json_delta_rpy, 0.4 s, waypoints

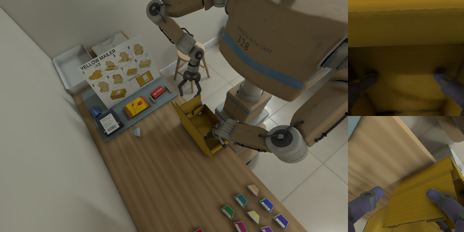R 293 -186 131, 40 24 -89, -68 72 -11, 60, tips 0 -40 146, 0 37 147. L 325 30 18, -1 -38 -93, 100 -4 0, 79, tips 0 47 146, 0 -48 146. Base. Camera 615 285 950, -19 -44 -88, -81 57 -11

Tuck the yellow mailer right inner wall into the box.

{"right": {"position": {"x": 2.5, "y": 47.7, "z": -2.0}, "rotation": {"roll": 4.2, "pitch": 12.5, "yaw": -21.9}, "grip": 0.49, "thumb": {"thumb_x": 0.0, "thumb_y": 0.4, "thumb_z": 0.3}, "index": {"index_x": 0.0, "index_y": 1.0, "index_z": 0.0}}, "left": {"position": {"x": -0.8, "y": 2.6, "z": -7.0}, "rotation": {"roll": 0.4, "pitch": 0.1, "yaw": -0.1}, "thumb": {"thumb_x": 0.0, "thumb_y": 0.3, "thumb_z": 0.4}, "index": {"index_x": 0.0, "index_y": 1.2, "index_z": 0.9}}, "base": {"forward": 0.0, "left": -0.1, "turn_left": 0.0}}
